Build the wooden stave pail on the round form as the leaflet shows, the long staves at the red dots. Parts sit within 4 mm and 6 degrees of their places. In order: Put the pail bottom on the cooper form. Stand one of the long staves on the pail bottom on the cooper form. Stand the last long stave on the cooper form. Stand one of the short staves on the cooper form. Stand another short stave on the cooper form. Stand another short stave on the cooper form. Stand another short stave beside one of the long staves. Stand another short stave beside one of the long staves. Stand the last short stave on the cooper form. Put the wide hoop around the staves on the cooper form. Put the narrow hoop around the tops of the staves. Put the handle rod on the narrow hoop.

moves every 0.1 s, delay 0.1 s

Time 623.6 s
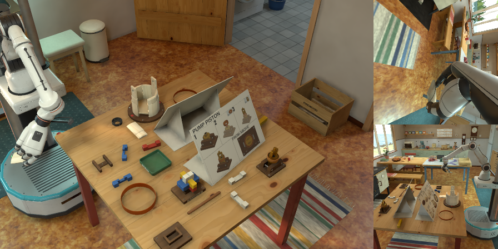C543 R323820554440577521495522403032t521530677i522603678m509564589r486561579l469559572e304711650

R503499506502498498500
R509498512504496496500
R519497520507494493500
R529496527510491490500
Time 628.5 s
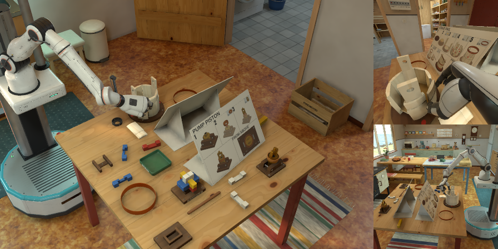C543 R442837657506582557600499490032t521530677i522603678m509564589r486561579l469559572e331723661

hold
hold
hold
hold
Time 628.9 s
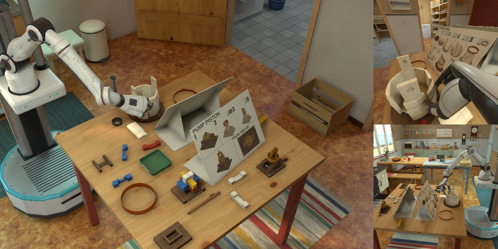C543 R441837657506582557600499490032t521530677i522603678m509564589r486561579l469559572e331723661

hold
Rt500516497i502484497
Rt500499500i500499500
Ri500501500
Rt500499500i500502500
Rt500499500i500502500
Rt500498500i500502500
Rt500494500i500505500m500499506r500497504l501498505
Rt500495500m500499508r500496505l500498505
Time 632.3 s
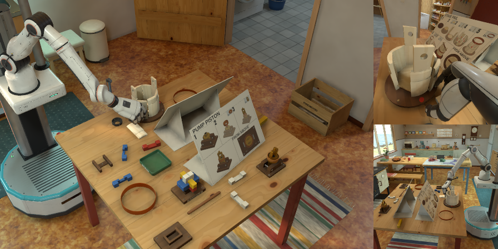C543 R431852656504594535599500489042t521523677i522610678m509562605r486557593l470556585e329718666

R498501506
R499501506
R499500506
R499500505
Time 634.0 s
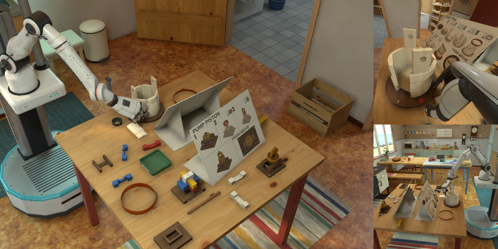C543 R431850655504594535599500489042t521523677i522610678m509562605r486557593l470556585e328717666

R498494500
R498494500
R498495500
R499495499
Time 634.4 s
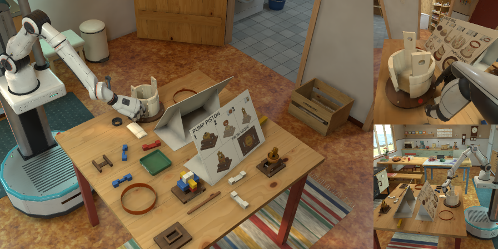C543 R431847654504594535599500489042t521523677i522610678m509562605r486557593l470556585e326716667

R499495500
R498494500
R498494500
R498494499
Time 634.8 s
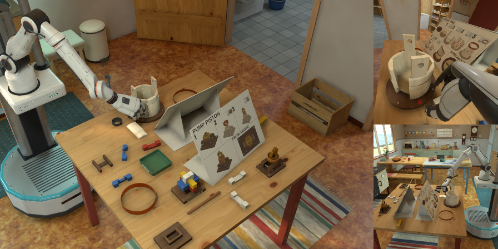C543 R431845654504594535599500489042t521523677i522610678m509562605r486557593l470556585e325715667

hold
R498499500
hold
hold
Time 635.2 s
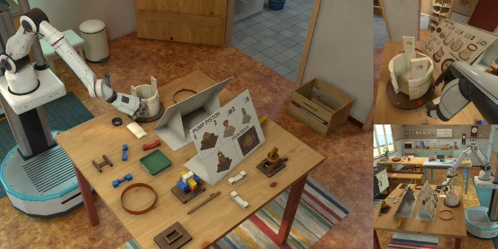C543 R431843654504594535599500489042t521523677i522610678m509562605r486557593l470556585e325715667

R496497496498498499500
R494494490496495498500
R493490485492490497500
R493489483489485496500
R495490483486481494500
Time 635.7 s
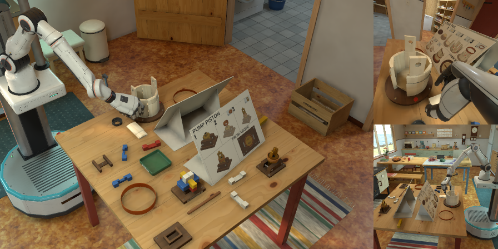C543 R429841649504596529600497497042t521523677i522610678m509562605r486557593l470556585e323713667

R498495485485478494500
R502502491485476495500
R504510496485476496500
R504516501485477497500
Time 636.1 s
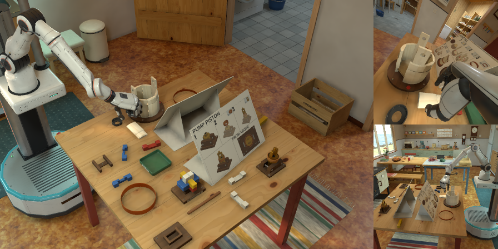C543 R429839642506600508595492531042t521523677i522610678m509562605r486557593l470556585e322714665

R503521504487481498500
R502522505490486498500
R501520505493491499500
R499515504496495499500
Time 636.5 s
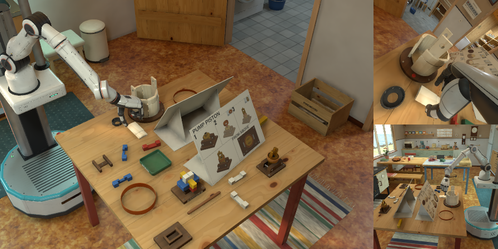C543 R431847641510599490581498558042t521523677i522610678m509562605r486557593l470556585e328718665

R498510502
R498504500
hold
hold
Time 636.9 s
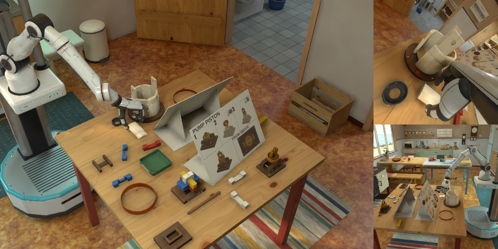C543 R432852642511599487578500562042t521523677i522610678m509562605r486557593l470556585e330720664

R498501501500500500500
R498503501
R498505501
R498505501
R498505500500499500500
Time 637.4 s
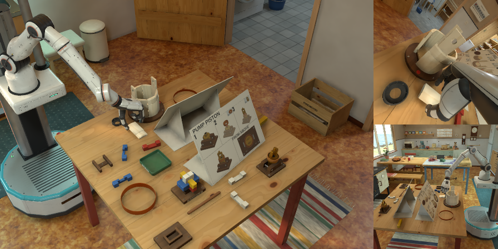C543 R431853642511599487578500562042t521523677i522610678m509562605r486557593l470556585e330720664

R497506500
R498506500
R498505501
R498505501
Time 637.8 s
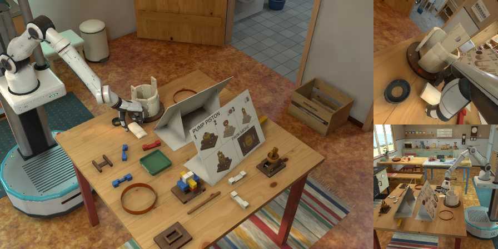C543 R431855642510599487578500563042t521523677i522610678m509562605r486557593l470556585e331722663

R498505501
R499505501
R499505501
R498500500i499501500
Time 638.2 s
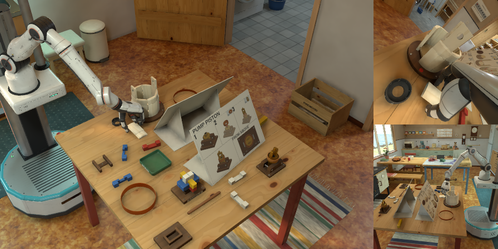C543 R431857642511599487578500563042t521522677i522609678m509562605r486557593l470556585e332723663

Ri499502501
hold
Ri500501500
hold
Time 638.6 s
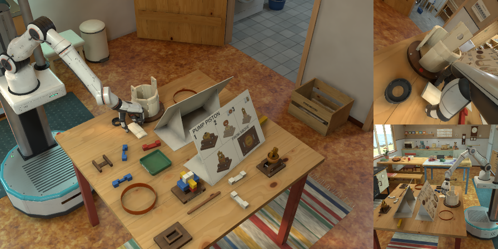C543 R431857642511599487578500563043t521522677i521610678m509562605r486557593l470556585e332723663

hold
Rt500507500i500494500
Rt500512500i500488500
Rt500512500i500488500
Rt500502500i501498500
Rt500505499i501496499m500500497r500500497l500500497
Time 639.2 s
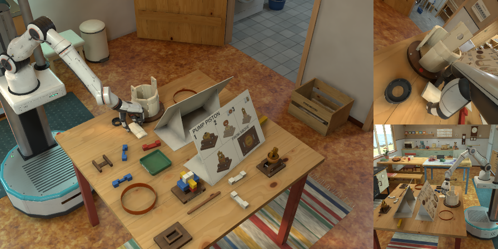C543 R431857642511599487578500563033t521529677i521605678m509562605r486557593l470556585e332722663

Ri501495499m500499495r500500496l501500496
Rt501508499i501492499m500500495r500500496
Rm500500495r500500496l501501496
Rm500500496r500500496
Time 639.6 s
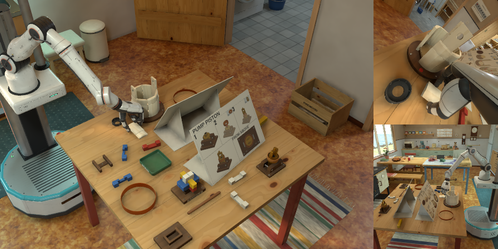C543 R431857642511599487578500563032t521530677i521605678m509562600r486557589l470556581e332722663

Rm500500496r499501496l500501497
Rm500500496r499501496l500501497
R500501498500502500500
R502501494499504500500m500501497r500501497l500501497
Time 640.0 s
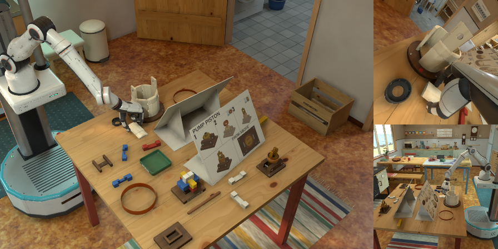C543 R431857642511599487578500563032t522530677i522605678m509562594r486558584l470557576e332722663

R506501486499508500500
R510501478499512499500
R511501477499513499500r500502499
R508501483500510500500
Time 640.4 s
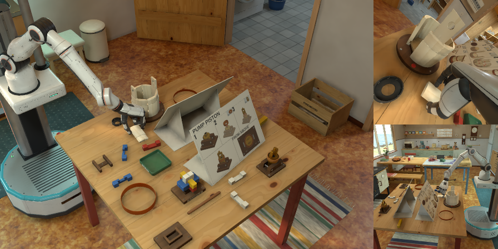C543 R435857635509599485586500551033t522530677i522604678m509563592r486559582l469558574e333724662

R504501490499506500500
R500501496
hold
R499501500
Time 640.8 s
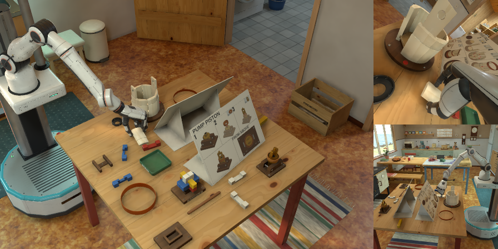C543 R437857631507599485589500545033t522530677i522604678m509563592r486560581l469558574e333725661

hold
Rt500504499i500496499
Rt500501500i500501500
Rt500499500
Rt500498500i500502500
Rt500498500i500503500
Rt500497500i500504500
Rt500494500i500507500m500499505r500498503l501498503
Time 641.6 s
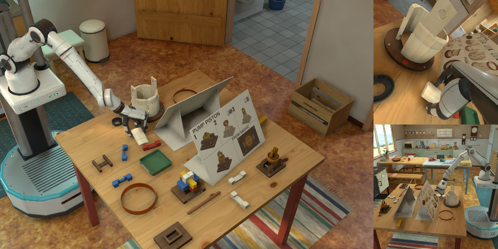C543 R437857631507598484589500545036t522527677i522606678m509563592r486560581l469558574e333725661

Rt500496500i500507501m500499508r500498506l500498505
Ri500506500m500500509r500499505
Ri500504500m500500507r500499503
Ri500503500m499500505r500500503l501500502
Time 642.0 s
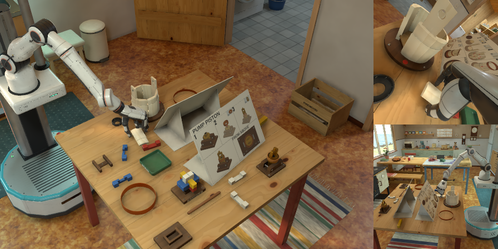C543 R437857631508598484589500545043t522523677i521612678m509562601r486558587l469556579e333725661

Rl501500502
R498498501m500500502r500500503l501500502
R498493501i500501500r499500503l500500502
R499486501i500498500r499500503l500500503
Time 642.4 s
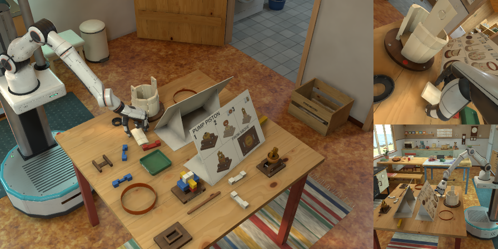C543 R437856631507598484589501545044t522523677i521614678m509562605r486558590l470556581e333725661

R499481501i500496500r500500503
R498484501r500499502l501500502
R498492500
hold
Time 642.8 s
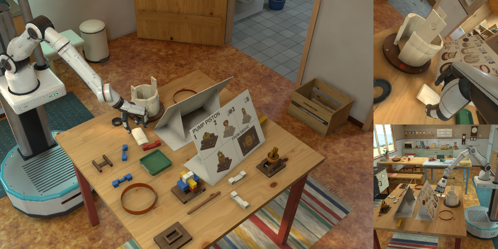C543 R437850631508598484589500545042t521523677i521611678m509562605r486557594l470556584e331721663

hold
hold
R501492502501500499500
R504483504502501498500
R509468506503502496500
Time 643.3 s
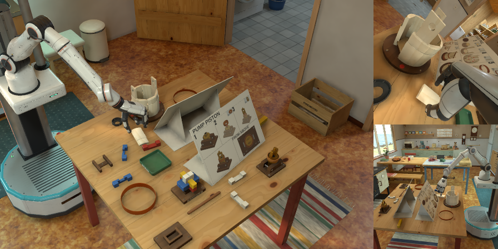C543 R437849631507598484589501545042t521523677i521610678m509562605r486557594l470556584e330721663

R514457508504503495500
R520445508505503494500
R525438509506504493500
R527436509507505493500
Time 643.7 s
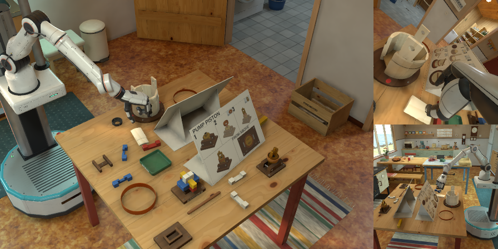C543 R444830634514598490591491541042t521523677i521610678m509562605r486557594l470556584e326716666

R528438509508505494500
R526444508509505494500
R521454507508505494500
R513466506506504495500
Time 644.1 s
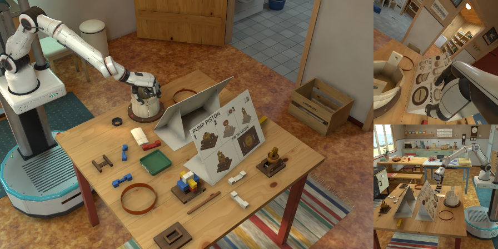C543 R457803638523597499592479532042t521523677i521610678m509562605r486557594l470556584e323713669

R506479504503503497500
R502490502502501498500
hold
R498501500500500499500
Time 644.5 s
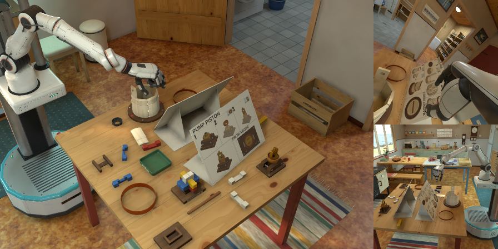C543 R462792640527596504592473527042t521523677i521610678m509562605r486557594l470556584e323712670

hold
hold
R498500500
B500497503
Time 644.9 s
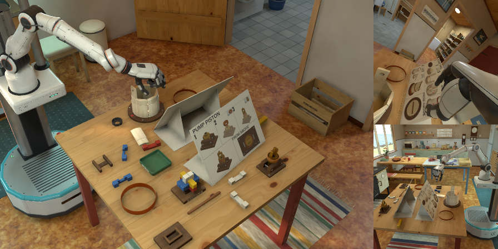C543 R462792640528596504592472527042t521523677i521610678m509562605r486557594l470556584e323712670

B501492509
B503487517
B504482523
B504476529
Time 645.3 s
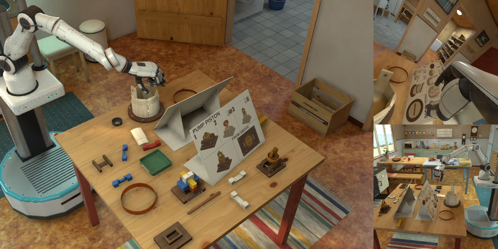C543 R462792644528596505591472530042t521523677i521610678m509562605r486557594l470556584e322712669

B505471535
B507466542
B508462548
B509458553
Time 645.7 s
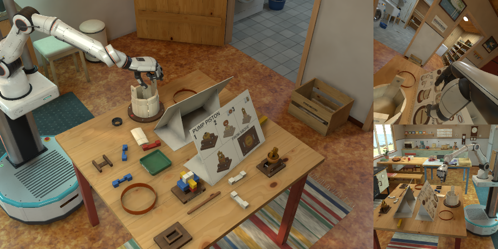C543 R459792657527596509587472541042t521523677i521610678m509562605r486557594l470556584e317712665

B509452559
B510449563
B512446568
B513445570
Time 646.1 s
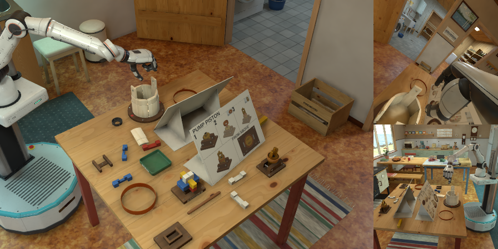C543 R450792675525596513578472556042t521523677i521610678m509562605r486557594l470556584e312714659

B514441574
B514438578
B515437579
B515435581
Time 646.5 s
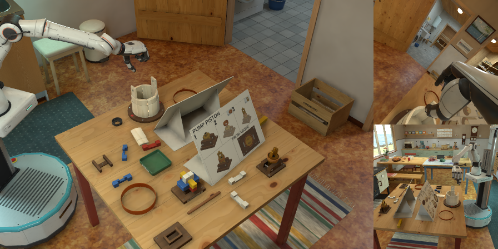C543 R436792697521596519563472572042t521523677i521610678m509562605r486557594l470556584e306714649

B515435582
B515434583
B516434583
B516435582
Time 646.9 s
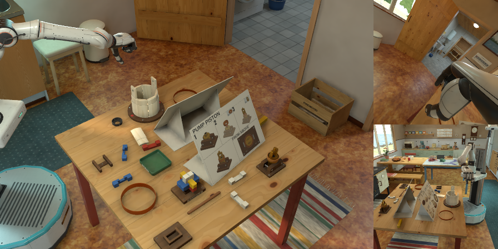C543 R416793717516596523543472586042t521523677i521610678m509562605r486557594l470556584e303715637

B516434583
B515436579
B515437579
B514441575
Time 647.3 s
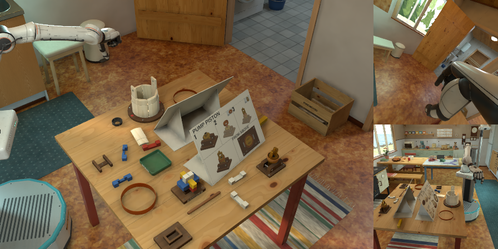C543 R391793730509596526520472594042t521523677i521610678m509562605r486557594l470556584e302715624

B513443572
B512445569
B511448565
B510452560
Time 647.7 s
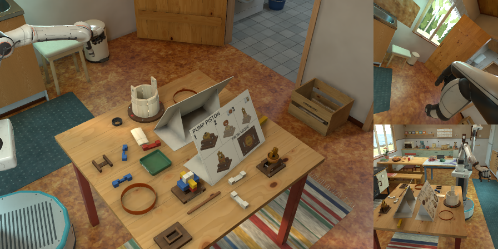C543 R368793736503596528499472596042t521523677i521610678m509562605r486557594l470556584e304715614

B509456555
B508461549
B507464544
B506469538
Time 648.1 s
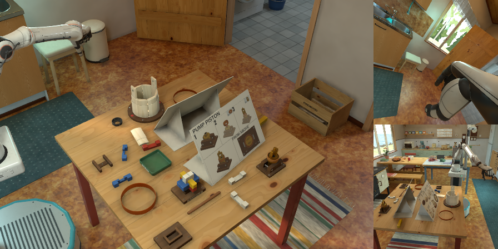C543 R349793737499596528483472595042t521523677i521610678m509562605r486557594l470556584e306715605

B505474532
B504479525
B503483518
B502488512
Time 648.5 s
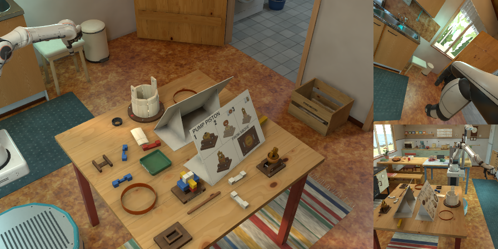C543 R338793738497596528475472593042t521523677i521610678m509562605r486557594l470556584e308715601

B501494506
hold
hold
hold
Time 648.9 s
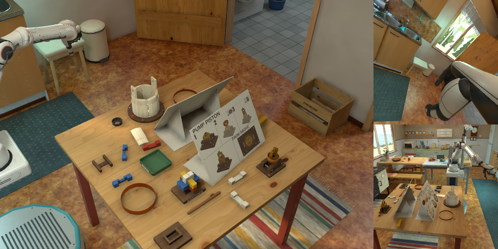C543 R338792737496596528473472592042t522523677i521610678m509562605r486557594l470556584e310714598

hold
hold
hold
hold
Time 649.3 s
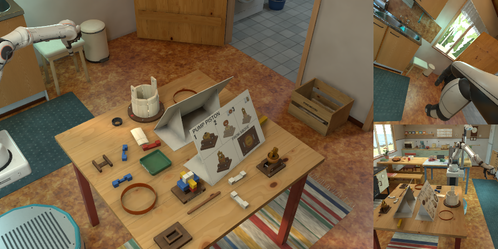C543 R337792737496596528473472592042t522523677i521610678m509562605r486557594l470556584e310714599

hold
B501495500
B504486500
B508475500
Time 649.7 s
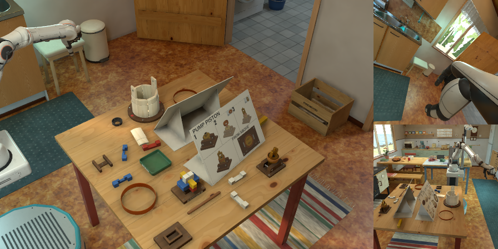C543 R338793736496596528473472592042t522523677i521610678m509562605r486557594l470556584e310714598

B511464500
B513455500
B516448500
B517444500
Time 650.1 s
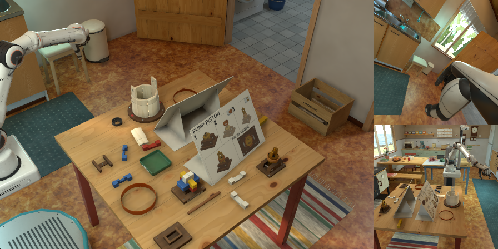C543 R353792726496596528473472592042t522523677i521610678m509562605r486557594l470556584e323714589

B518439500
B519438500
B518441500
B517443500
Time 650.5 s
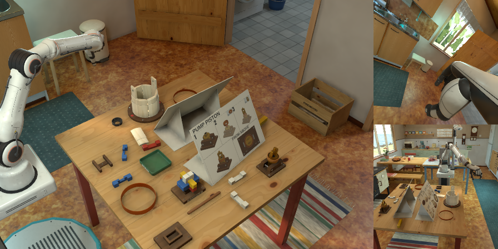C543 R376792710496596528473472592042t521523677i521610678m509562605r486557594l470556584e345714574

B516448500
B514456500
B511465499
B507476499
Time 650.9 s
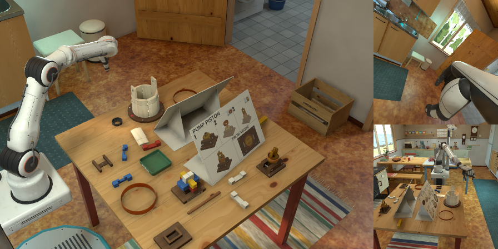C543 R395792697496596528473472592042t521523677i521610678m509562605r486557594l470556584e365714561

B504487500
hold
hold
hold
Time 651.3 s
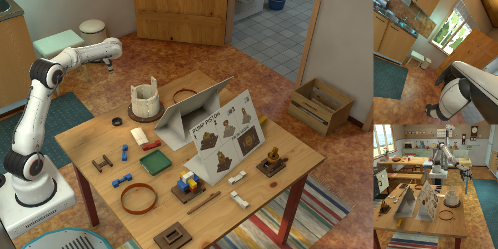C543 R398792695496596528473472592042t521523677i521610678m509562605r486557594l470556584e371714557

hold
hold
hold
hold
R503501492499502503500
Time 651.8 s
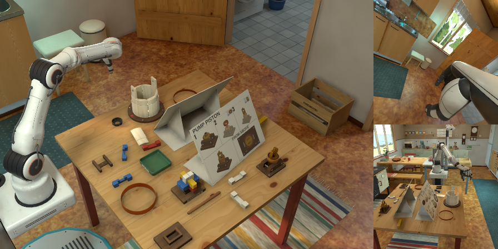C543 R399792695496596528473472592042t522523677i521610678m509562605r486557594l470556584e371714557

R506503485498505506500
R511505475496510511500
R514506467494513515500
R518508458493517519500
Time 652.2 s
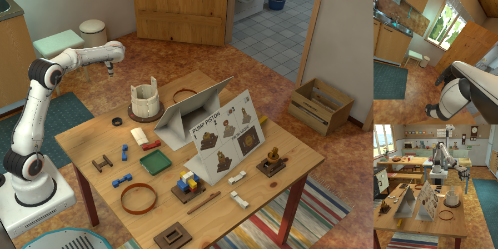C543 R402794687487596525487474596042t522523677i521610678m509562605r486557594l470556584e371712553

R519510453492520522500
R518511452491520522500
R515511454490520522500
R513511456490520522500
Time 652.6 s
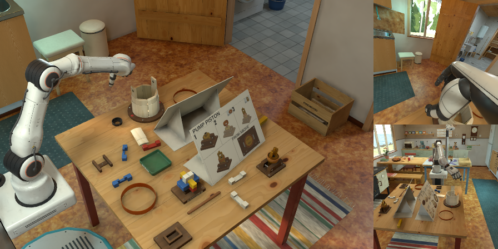C543 R408798667462590522523486596042t522523677i521610678m509562605r486557594l470556584e373707544

R512512457490520522500
R510512458489520522500
R508513460489520521500
R507513463489520521500
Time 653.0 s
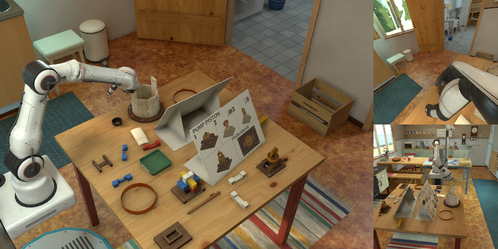C543 R412802650441577526553512584042t522523677i521610678m509562605r486557594l470556584e373704536

R506514465489520522500
R505514468490520521500
R503514470490520521500
R502514472489519521500
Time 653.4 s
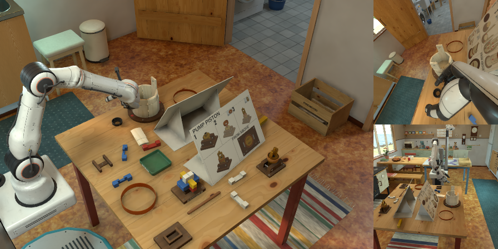C543 R413806637429561536566540563042t522523677i521610678m509562605r486557594l470556584e373702531

R502515474488519522500
R501516477489519522500
R501516479489518523500
R500515481488518523500
